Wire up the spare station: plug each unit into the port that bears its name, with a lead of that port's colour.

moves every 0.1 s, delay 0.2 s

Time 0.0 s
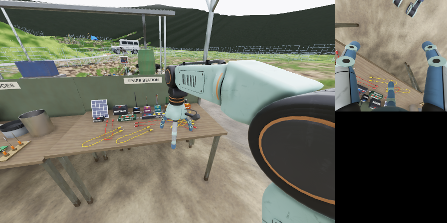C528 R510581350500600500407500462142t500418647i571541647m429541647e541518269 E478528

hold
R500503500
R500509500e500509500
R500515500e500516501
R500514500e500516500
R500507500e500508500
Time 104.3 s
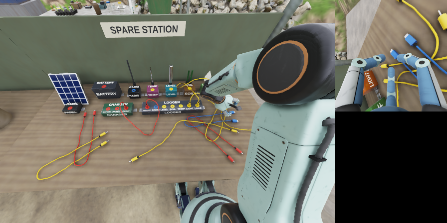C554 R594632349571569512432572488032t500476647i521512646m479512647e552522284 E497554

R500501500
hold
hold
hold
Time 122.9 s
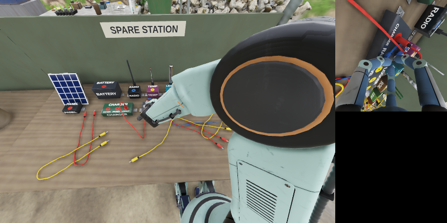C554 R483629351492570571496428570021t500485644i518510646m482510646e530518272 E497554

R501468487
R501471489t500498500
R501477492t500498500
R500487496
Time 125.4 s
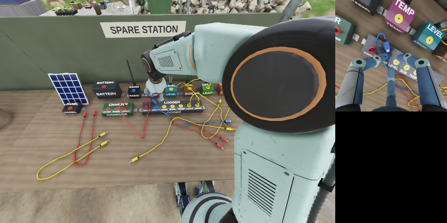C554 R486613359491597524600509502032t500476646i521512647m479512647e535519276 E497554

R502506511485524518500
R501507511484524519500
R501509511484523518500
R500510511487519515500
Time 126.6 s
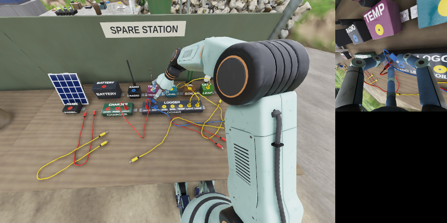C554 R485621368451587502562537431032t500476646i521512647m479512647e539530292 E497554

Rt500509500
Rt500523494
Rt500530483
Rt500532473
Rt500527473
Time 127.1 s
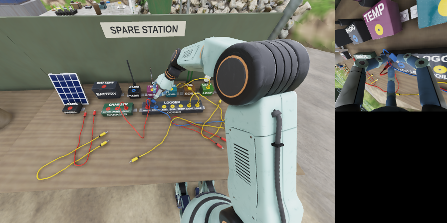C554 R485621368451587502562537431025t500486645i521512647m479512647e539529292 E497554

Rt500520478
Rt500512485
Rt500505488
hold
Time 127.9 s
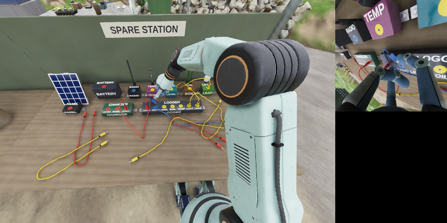C554 R485621368451587502562537431034t500528601i521512647m479512647e539529292 E497554

R496505498501502499500
R492510497501504499500
R490512496501505499500
R490513497501504499500t500500501
R492513499501502499500
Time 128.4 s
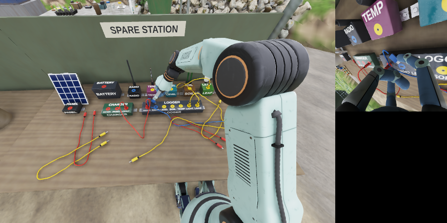C554 R483623367452587504560537429034t500527600i521512647m479512647e538529291 E497554

R493513500t500501502
R494511501t500501502
R496508501
R498505500
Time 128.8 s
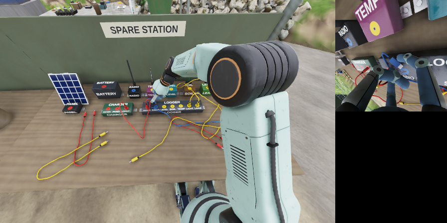C554 R479629367453588507558537428034t500528601i521512647m479512647e536531292 E497554

R499503500
hold
hold
hold
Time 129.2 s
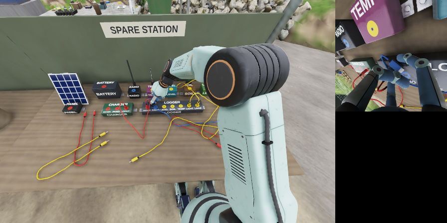C554 R478632367453588507558537428035t500529602i521512647m479512647e535532293 E497554

hold
hold
Ri487493498m512493499
Ri483491494m516491494
Ri483490493m517490493
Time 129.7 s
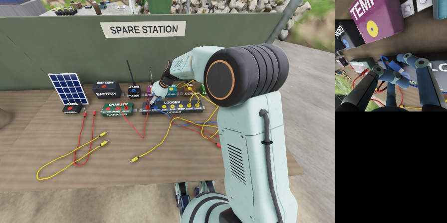C554 R478632367453588507558537428035t500529602i521512647m479512647e535532293 E497554

Ri481490489m520490489
Ri479493487m520492488
Ri480497489m520495489
Ri481500490m520497489
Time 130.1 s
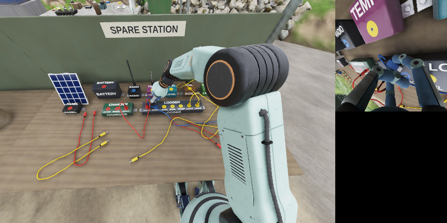C554 R478632367453588507558537428022t500529602i513502645m486504645e535532293 E497554

Ri481501491
hold
hold
R506488498
R512477495501499500500
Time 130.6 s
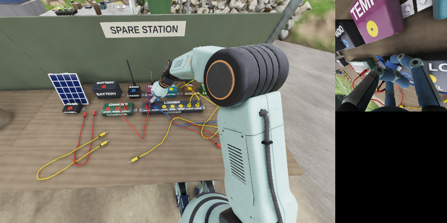C554 R478632367453588507558537428021t500529602i512499643m485502645e535532293 E497554

R516473490505492498500
R517475487508484495500
R515480486511477493500
R512485485513471492500
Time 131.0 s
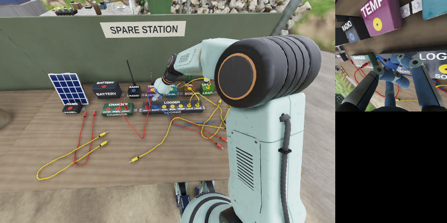C554 R483623364454589508565539435021t500529602i512499643m485502645e538527289 E497554

R508489485513470492500
R507490485512469492500
R505491485511469492500
R504492485510469492500
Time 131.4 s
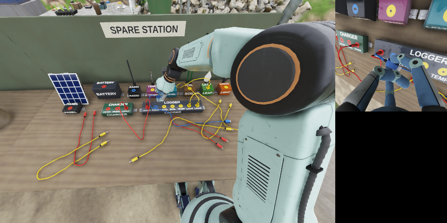C554 R489617358461592507588539475021t500529602i512499643m485502645e541521281 E497554

R502493485510468492500
R501494484509467492500
R500495484508467492500
R499495484508468493500
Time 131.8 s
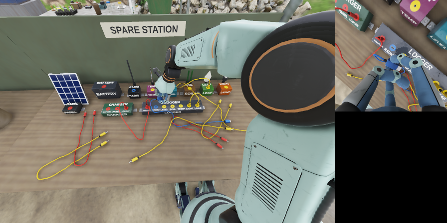C554 R490613351469595505592529525021t500529602i512499643m485502645e541517276 E497554

R498496484508468493500
R497497484507467493500
R496498484506467493500
R495498484505467493500
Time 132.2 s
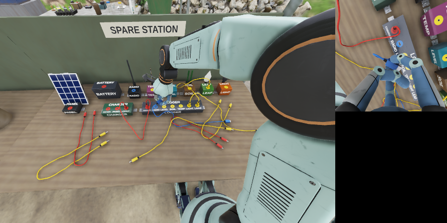C554 R490611344477597504571514569021t500528602i512499643m485502645e541515272 E497554

R494498484505468493500
R493499483505467494500
R493499483504467494500
R492500484504467493500
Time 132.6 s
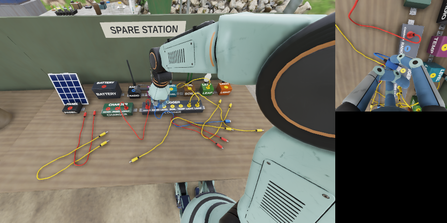C554 R488610337486599503530501595021t500529602i512499643m485502645e540513269 E497554

R491501484503466493500
R490502483502466493500
R489502484502467494500
R488503483502466494500
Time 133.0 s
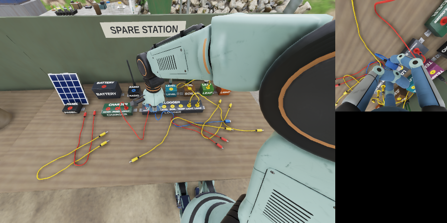C554 R485611330494600503480496598021t500529602i512499643m485502645e539512266 E497554

R488504483502466493500
R487504483501467493500
R486505483501467493500
R485505483500467493500
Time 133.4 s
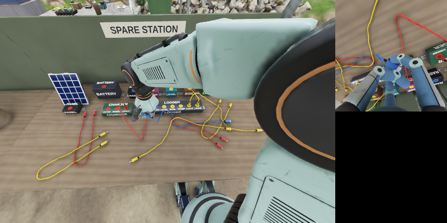C554 R480612322502600505434497575021t500529602i512499643m485502645e536512265 E497554

R484506483500467493500
R484508483500467493500
R483510482499467492500
R482511482499467491500
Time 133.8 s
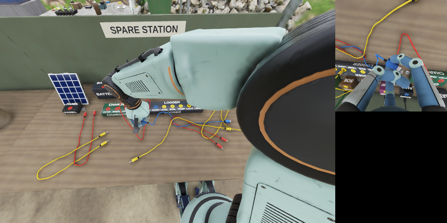C554 R473614315509599509406506534021t500529602i512499643m485502645e532513264 E497554

R480513483499468491500
R479515482498469491500
R478520481498472492500
R476525481498476493500
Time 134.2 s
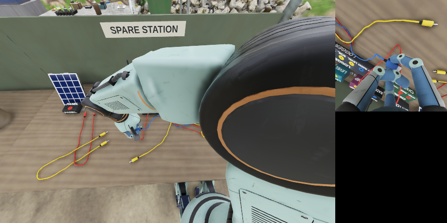C554 R466620307517598514403519485021t500528602i512499643m485502645e524516264 E497554

R476533482499486496500
R478539485500495499500
R486536491
R493528496
